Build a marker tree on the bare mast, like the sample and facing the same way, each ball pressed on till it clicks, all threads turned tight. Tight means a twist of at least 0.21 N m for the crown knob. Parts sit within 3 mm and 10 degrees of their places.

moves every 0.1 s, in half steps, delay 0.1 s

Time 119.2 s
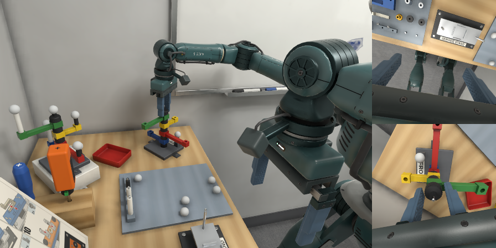C528 R485602454499600501481501402036e555553480 L538574320500600500472500596110e584530261

R500500500500430500500
R500500500500476500500
hold
hold
R500500500500500500464
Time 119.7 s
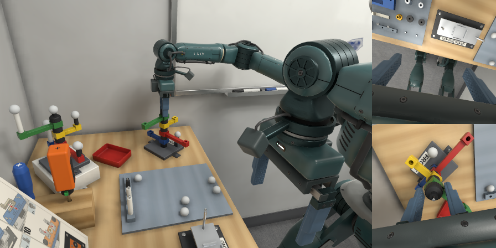C528 R485602454499600501523501403036e555553480 L538574320500600500472500596110e584530261

hold
hold
hold
R500500500500526500500
R500500500500570500500
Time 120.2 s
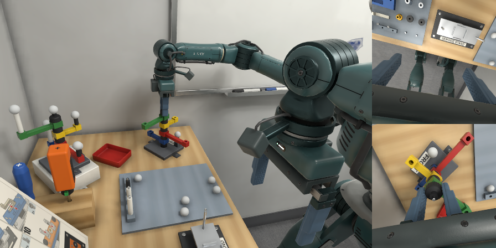C528 R485602454499600501521501402028e555553480 L538574320500600500472500596110e584530261

R500500500500602500500
R500500500500610500500
R500500500500612500500e503494500
R500500500500612500500
R500500500500614500500
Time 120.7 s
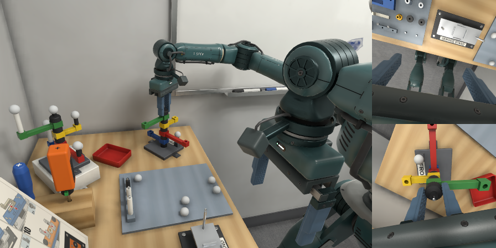C528 R485602454500600501432501426028e555553479 L538574320500600500472500596110e584530261

R500500500500612500500
R501500499500610500500
R500500500500612500500e499494499
R499500499500612500500
R499500499500612500500
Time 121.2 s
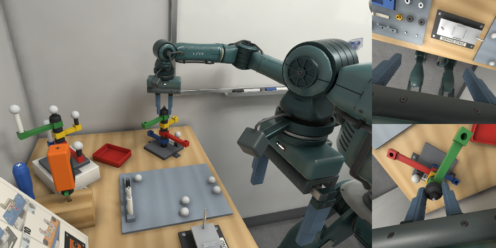C528 R485602454500600501401500511028e555553479 L538574320500600500472500596110e584530261

R499500499500612500500
R499500499500614500500
R499500499500612500500
R499500499500612500500e499494499
R499500499500612500500
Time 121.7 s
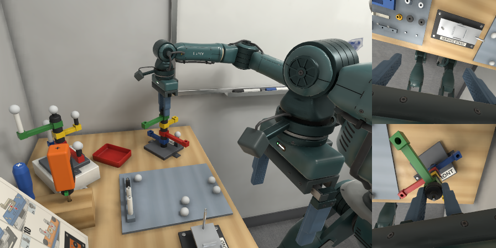C528 R485602454501600500461500592028e555553480 L538574320500600500472500596110e584530261

R499500499500612500500
R499500499500614500500
R499500499500612500500
R499500499500612500500e499494499
R497500500500612500500
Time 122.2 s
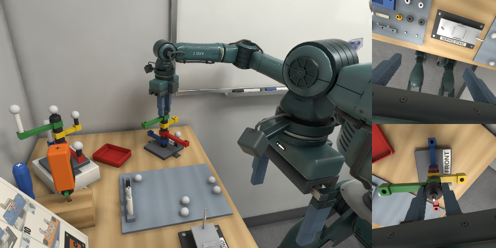C528 R485602454500600500569500573028e555552480 L538574320500600500472500596110e584530261

R499502501500614500500
R499502501500612500500
R500502500500614500500
R500502500500612500500e499492499
R500502500500612500500
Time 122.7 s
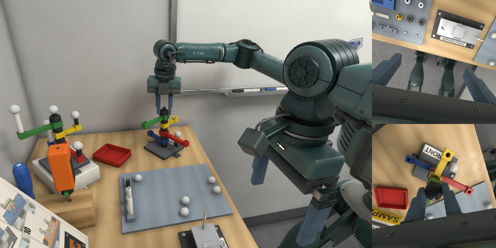C528 R485602454500600500597500476028e555552480 L538574320500600500472500596110e584530261

R500502500500612500500
R500502500500586500500
R500502500500542500500
R500502500500512500500
hold
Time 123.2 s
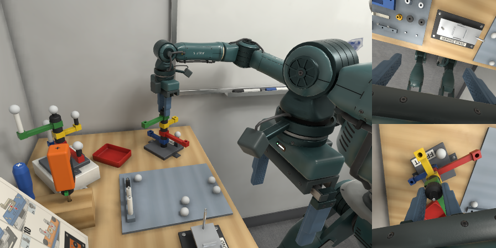C528 R485602454499600500558501418028e555552480 L538574320500600500472500596110e584530261

hold
R500502500500484500510
R500502500500462500509
R500502500500428500500
R500498500500398500500
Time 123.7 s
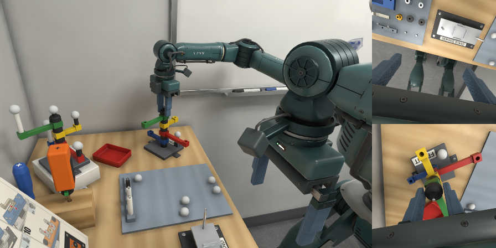C528 R485602454499600500572501430037e555552480 L538574320500600500472500596110e584530261

R500498500500384500500
R500500500500384500500e499496499
R500500500500382500500
R500498500500382500500
R500500500501384501500
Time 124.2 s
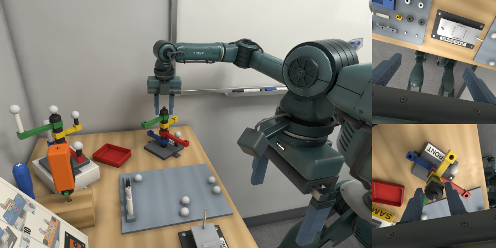C528 R485602454500600500595500531037e555552480 L538574320500600500472500596110e584530261

R500502500500384500500
R500500500500380500500e499496499
R500500500500382500500
R500500500500382500500
R500500500500382500500
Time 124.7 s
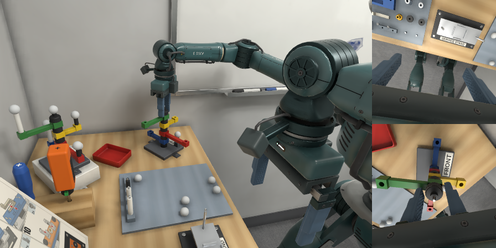C528 R485602454500600501515499599037e555552479 L538574320500600500472500596110e584530261

R500500500500382500500
R500500500500382500500e499494499
R500500500500382500500
R500498500500382500500
R501502501500382500500
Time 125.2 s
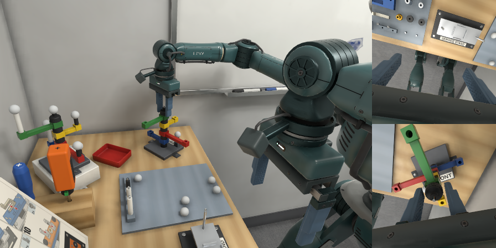C528 R485602454500600501418499557037e555552479 L538574320500600500472500596110e584530261

R499500501500382500500
R500500500500384500500
R500500500500382500500
R500500500501380499500e499496499
R500500500501392499500
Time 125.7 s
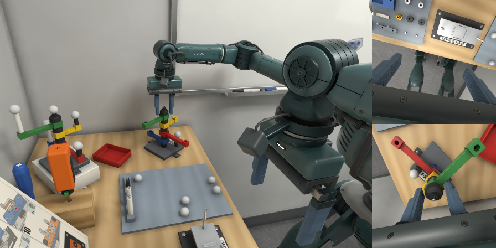C528 R485602454499600501412500453037e555553480 L538574320500600500472500596110e584530261

R499500499500430500500
hold
R500500500500496500500
hold
hold
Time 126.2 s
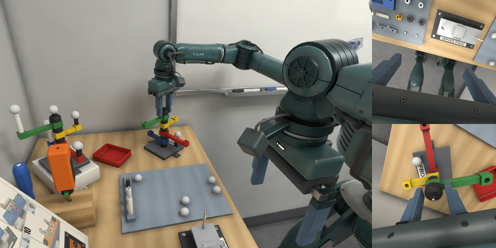C528 R485602454499600501439501421037e555553480 L538574320500600500472500596110e584530261

R500500500500500500463
hold
hold
hold
R500500500500508500500
R500500500500546500500
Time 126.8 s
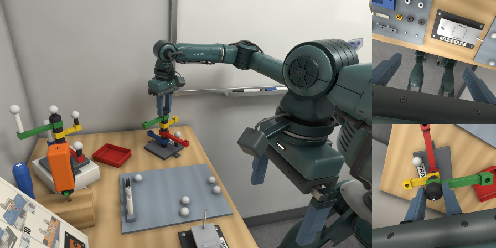C528 R485602454500600502439501421029e555553480 L538574320500600500472500596110e584530261

R500500500500588500500
R500500500500606500500
R500500500500608500500e503494500
R500500500499610501500
R500500500499612501500
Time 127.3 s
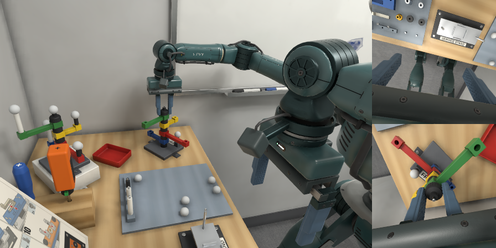C528 R485602454500600501400500494029e555553479 L538574320500600500472500596110e584530261

R500500500500610500500
R500500500500612500500
R500500500500610500500e499492499
R500500500500612500500
R500500500500610500500
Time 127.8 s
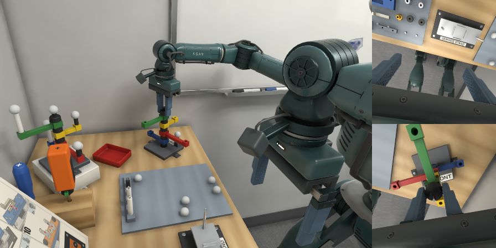C528 R485602454501600501444500583029e555552479 L538574320500600500472500596110e584530261

R499500499500610500500
R499500499500612500500
R500500500500610500500
R500500500501610501500
R500500500500612500500e500496500
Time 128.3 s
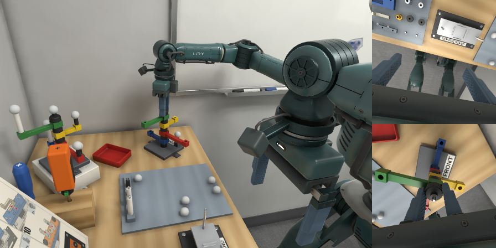C528 R485602454500600500542500591029e555553480 L538574320500600500472500596110e584530261

R500500500500614500500
R499500499500612500500
R499500499500612500500
R500498500500614500500e503492500
R500500500499612501500
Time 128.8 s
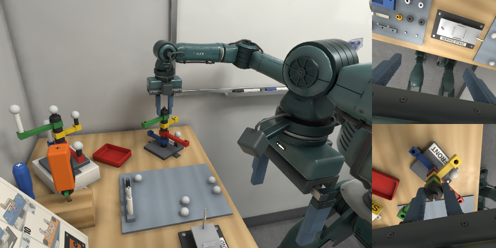C528 R485602454500600501600500510029e555552480 L538574320500600500472500596110e584530261

R500500500499604501500
R500500500500568500500
hold
hold
hold
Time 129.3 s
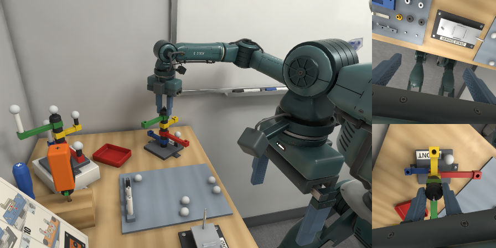C528 R485602454500600501588501453028e555552480 L538574320500600500472500596110e584530261

R499500499500502500510
R499500499500502500509
R500500500
hold
hold
hold
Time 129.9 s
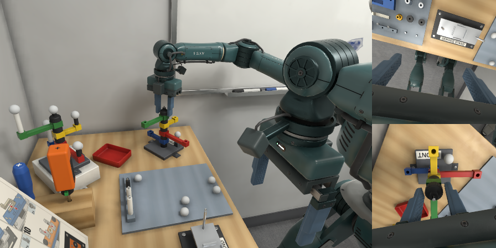C528 R485602454500600501588501452037e555552480 L538574320500600500472500596110e584530261

R494496491
R489494480500500500497
R484490460500496500500
R478488443500490500500
R483490419500482500500
R492496399500476500500
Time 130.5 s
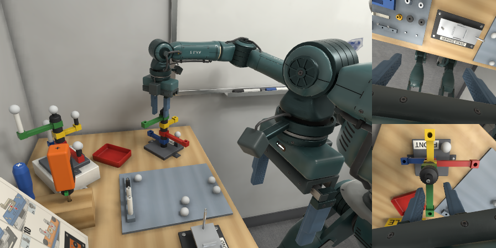C528 R481600444500600501590501456034e548549473 L538574320500600500472500596110e584530261

R509504394500472500500e471488464
R527516396500466500500e476490470
R540528403500464500500e485494479
R550536407500462500500
R554544412500462500500
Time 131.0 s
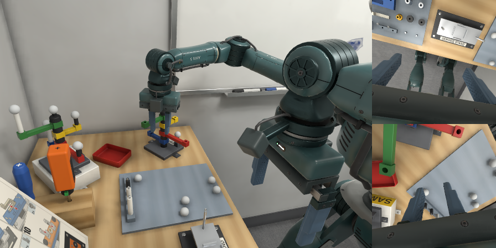C528 R486604416500600501599501485034e542547465 L538574320500600500472500596110e584530261

R552550416500462500500
R551556420499464499500
R548558423499468499500
R541558433500474500500
R532556441499478501500
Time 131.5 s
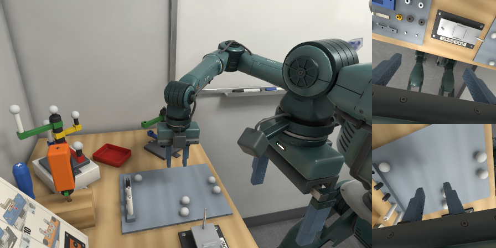C528 R500619393500600501598500518034e536551456 L538574320500600500472500596110e584530261

R522546454497486500500
R516538465499492499500
R509524478500496500500
R504514487
R501506496
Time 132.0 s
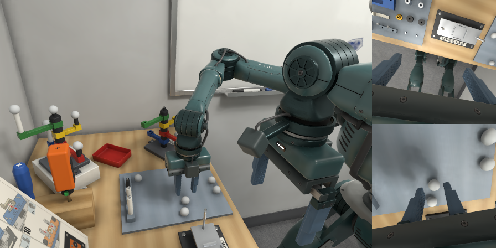C528 R505629383499600501596501528034e532555450 L538574320500600500472500596110e584530261

hold
hold
hold
R499510501500498500500
R499522501e497502494
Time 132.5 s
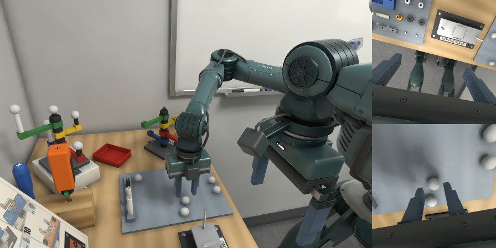C528 R505630383499600501596501529034e532555450 L538574320500600500472500596110e584530261

R500530500
R499530499
R500524500
R500514500
R500506500
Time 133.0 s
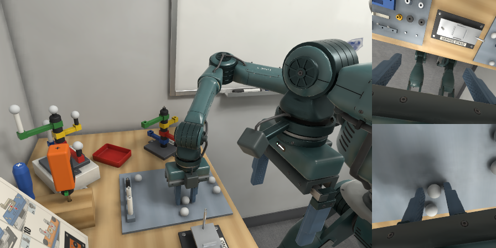C528 R505637383499600501596501529034e531557449 L538574320500600500472500596110e584530261

hold
hold
R500500500500500500466
hold
hold
hold
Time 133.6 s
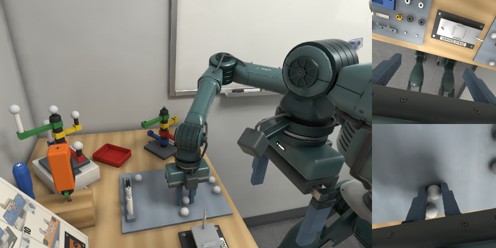C528 R505637383499600501596501529023e531557449 L538574320500600500472500596110e584530261

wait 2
R500498500
R500490500
R497480500
R486466497500504500500
R470454495500510500500
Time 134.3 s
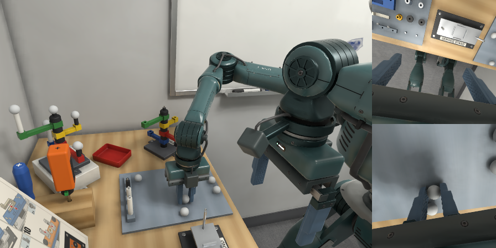C528 R504634383499600501596501529022e531556449 L538574320500600500472500596110e584530261

R449446491500520500500
R432446488500530500500
R420448486500538500500
R415454485500540500500
R415462485500538500500
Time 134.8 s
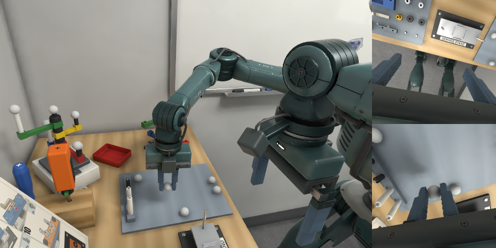C528 R487620380500600501600500503022e529552439 L538574320500600500472500596110e584530261

R421474485500534503500
R431484486500526503500
R442492489501518501500
R460502494501510501500
R477506497
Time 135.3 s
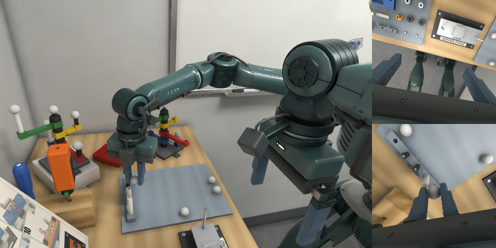C528 R469614377500600501598500478022e526553424 L538574320500600500472500596110e584530261

R487506498
hold
hold
hold
hold
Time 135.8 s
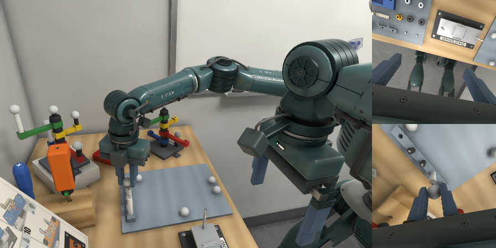C528 R467615376499600501598501478022e526554422 L538574320500600500472500596110e584530261

hold
R499502504499500499500
R500506508
R500508508
R501508504
R501510501
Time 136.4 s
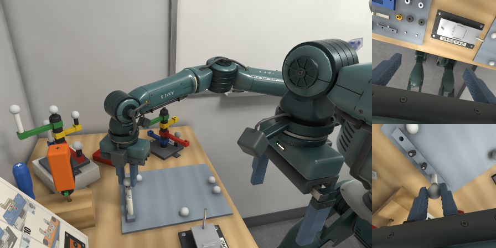C528 R467617378500600501597500478022e526555424 L538574320500600500472500596110e584530261

R500510500
R500512500
R500512500
R500514500
R500516500
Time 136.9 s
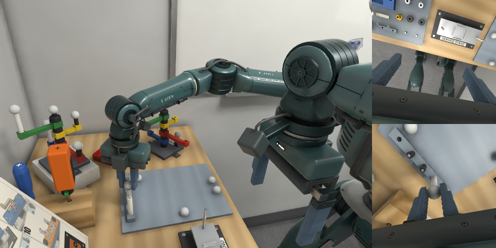C528 R467620378500600501598501478022e526556424 L538574320500600500472500596110e584530261

R500520500
R500524500
R501524501
hold
hold
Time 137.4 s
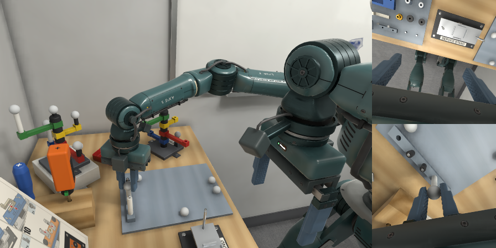C528 R466620378499600500598501478022e525557424 L538574320500600500472500596110e584530261

R501508501
R501496501
R501486501
R501472501
R498454507500502500500
R494442517
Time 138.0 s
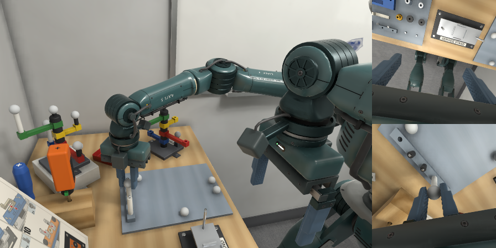C528 R467616378500600501597501478022e526554424 L538574320500600500472500596110e584530261

R485438548500508500500
R479444579500512500500
R476456599499516499500
R477470606500518500500
R479480607500518500500
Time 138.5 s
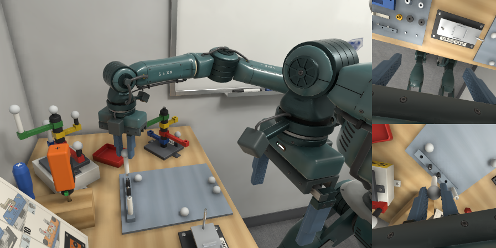C528 R462603394500600500595500469022e527549432 L538574320500600500472500596110e584530261

R480486611500520500500
R481492613500522500500
R486496614501522501500
R491502612501522499500
R495504610500522500500
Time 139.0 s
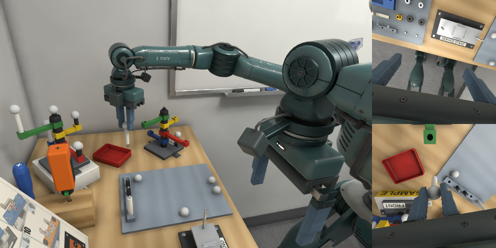C528 R457599427500600500586500450022e531549445 L538574320500600500472500596110e584530261

R501510610500520500500
R511514609500518500500
R522520601503518500500e529502556
R533524591503516500500
R540526567500510500500
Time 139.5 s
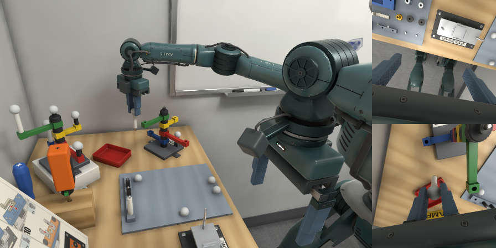C528 R461603456500600501576501435022e537551459 L538574320500600500472500596110e584530261

R542524543500506500500
R535518525500504500500
R524510513
R513506504
hold
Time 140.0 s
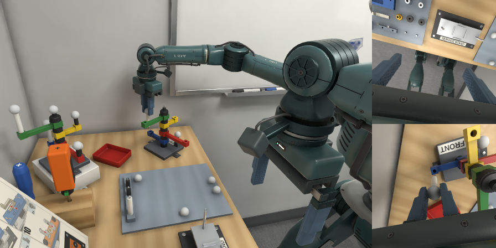C528 R469608465500600501573501431022e545553470 L538574320500600500472500596110e584530261

hold
R500500500
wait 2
R503504503
R504506504501502501500
R504508504
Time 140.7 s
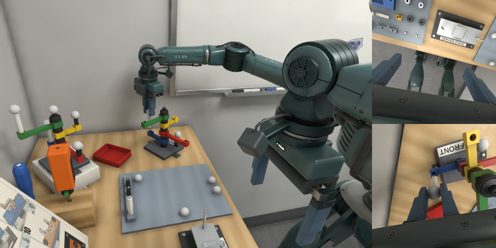C528 R470609466500600501572501431022e546553471 L538574320500600500472500596110e584530261

R503508503
R503510503
R501510501
R500510500
R500512500
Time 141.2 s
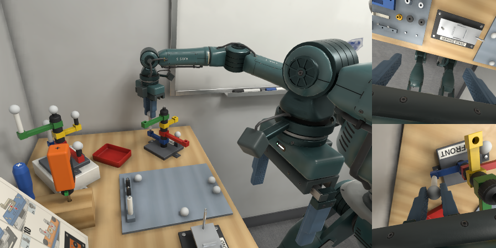C528 R471611466499600501572501431022e546554471 L538574320500600500472500596110e584530261

R500514500
R500514500
R500510500
hold
hold
R500504500500500500513
